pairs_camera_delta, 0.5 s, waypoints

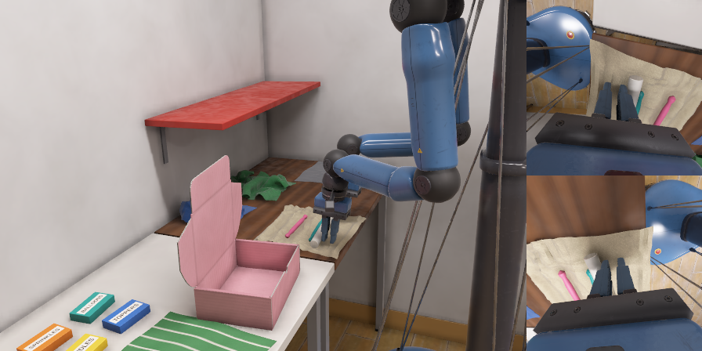R 250 121 1580, -5 94 35, 90 19 -38, 15. L 188 176 1420, -5 94 35, -90 -19 38, 15. Base. Camera 642, -5 -95 -31

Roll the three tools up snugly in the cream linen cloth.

R: position x=+1 y=+17 z=+6 rotation rx=-0.2 ry=+0.0 rz=-0.1 | L: position x=+1 y=+17 z=+6 rotation rx=+0.1 ry=+0.0 rz=+0.0 | base forward=+0 left=+0 turn_left=+0.0
